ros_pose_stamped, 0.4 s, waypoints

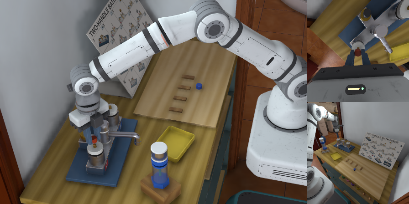R 618 338 150, 1 0 -100, -52 -85 0, 21. Camera 106 1329 1230, 23 -72 -65, -96 -28 -3
pose: {position: {x: 0.6185, y: 0.3377, z: 0.1498}, orientation: {x: 0.962, y: -0.271, z: 0.003, w: 0.001}}
gripper: {position: 0.0207}

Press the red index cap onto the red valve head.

pose: {position: {x: 0.6175, y: 0.3368, z: 0.1429}, orientation: {x: 0.962, y: -0.271, z: 0.004, w: 0.000}}
gripper: {position: 0.0101}
